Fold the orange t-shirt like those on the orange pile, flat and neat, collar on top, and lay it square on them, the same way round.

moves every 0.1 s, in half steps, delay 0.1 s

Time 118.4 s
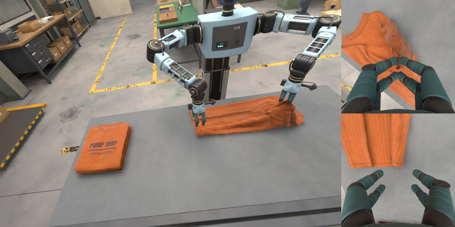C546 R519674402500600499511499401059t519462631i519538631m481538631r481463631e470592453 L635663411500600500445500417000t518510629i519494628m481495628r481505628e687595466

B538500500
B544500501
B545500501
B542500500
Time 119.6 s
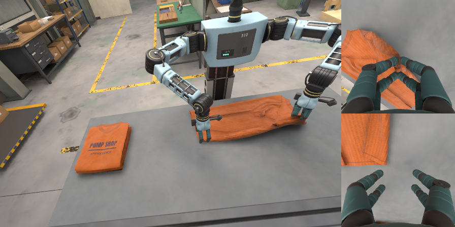C546 R521674374500600499511499401059t519462631i519538631m481538631r481463631e472592426 L637663383500600500445500417000t518510629i519494628m481495628r481505628e688595439

hold
R500498504
hold
hold
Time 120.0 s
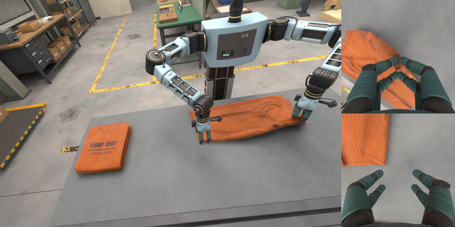C546 R521674373500600500511500401059t519462631i519538631m481538631r481463631e471592426 L637663383500600500445500417000t518510629i519494628m481495628r481505628e688595439

hold
hold
R503504512500504500500t500503500i500496500m500496500r500504500
R506510524500506500500t500507499i500490499m500490499r500510499
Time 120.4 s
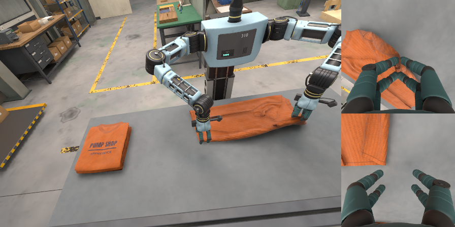C546 R521674373500600500511500401059t519462631i519538631m481538631r481463631e471592426 L637663383500600500445500417000t518510629i519494628m481495628r481505628e688595439

R511518537500510500500t500503500i500495500m500495500r500505500
R514522545500512500500t500508499i500488498m500488498r500512498
R516526551500514500500t500500501i500502500m500502500r500498500
R519528555500516500500t500500501i500501500m500501500r500499500
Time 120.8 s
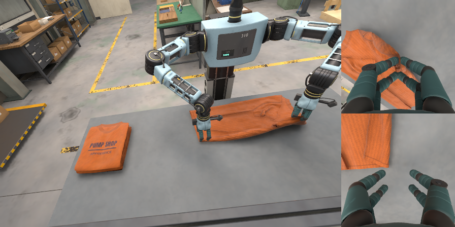C546 R522677379500600500506500400043t519469630i519528630m481528630r481472630e470593427 L637663383500600500445500417000t518510629i519494628m481495628r481505628e688595439

R519530559500518500500i500504501m500504501r500496501
R519532561500518500500t500501500i500499501m500499501r500501501
R520532565500518500500t500505499i500493499m500493499r500507499
R521534564500518500500t500503500i500498500m500497500r500502500e498510500
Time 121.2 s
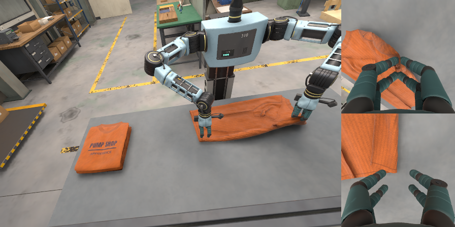C546 R526682388500600499496499400046t519468631i519531631m481531631r481470631e469595429 L637663383500600500445500417000t518510629i519494628m481495628r481505628e688595439

R522534564500518498500t500506499i500493499m500493499r500507499e500510500
R522534564502518498500t500501500i500500501m500500501r500500501
R519532563502518500500t500504499i500494499m500495499r500506499
R519530561502518500500t500500501i500500501m500500501r500500501
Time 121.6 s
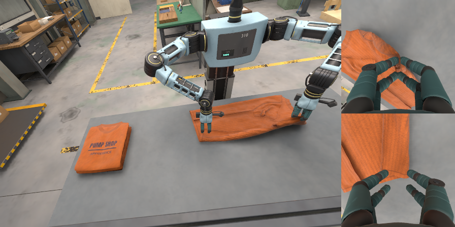C546 R529688398500600500486500401036t519473631i519526631m481526631r481475631e469597429 L637663383500600500445500417000t518510629i519494628m481495628r481505628e688595439

R517528555500516500500t500503500i500495499m500495499r500505499
R516526551500514500500t500499500i500501500m500501500r500499500
R514524545500512500500t500504499i500495499m500495499r500505499
R511520539500510500500t500501501i500501501m500501501r500498501
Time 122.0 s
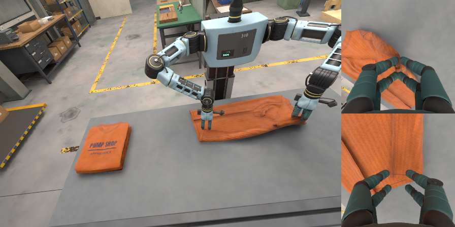C546 R532693407500600500477500403032t519475631i519523631m481523630r481477630e469600428 L637663383500600500445500417000t518510629i519494628m481495628r481505628e688595439

R508514527500508500500t500501501
hold
Rr500499500
Ri500501500
